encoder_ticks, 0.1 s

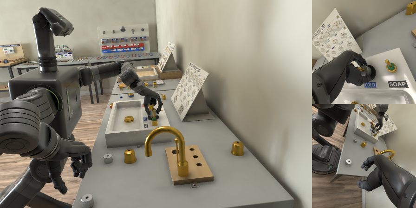R joints 103 125 -78 124 131 -91 -62, 178 -424 178, 1 1 -100, 39 92 1, 42, tips 15 18 124, 24 76 125, 6 76 125, -10 40 66, -22 39 60. L joints 96 44 -89 131 55 -101 103, 423 153 112, 0 0 -100, -94 -33 0, 31, tips 15 -23 125, 23 -68 125, 6 -70 126, -9 -40 66, -21 -39 59. Torso joints 241. Base. Camera 361 -895 519, 7 94 -33, 99 -10 -6
3219,3474,1159,3458,3539,1009,1342,42,15,18,124,24,76,125,6,76,125,-10,40,66,-22,39,60,3137,2547,1037,3541,2679,903,3224,31,15,-23,125,23,-68,125,6,-70,126,-9,-40,66,-21,-39,59,241,0,0,2048

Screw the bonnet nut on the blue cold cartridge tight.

3219,3474,1160,3460,3539,1011,1344,42,15,19,124,23,75,125,6,76,125,-10,40,66,-21,39,60,3130,2648,1043,3560,2677,1101,2942,13,18,-51,115,22,-57,122,6,-57,120,-10,-40,64,-21,-39,57,242,0,0,2048
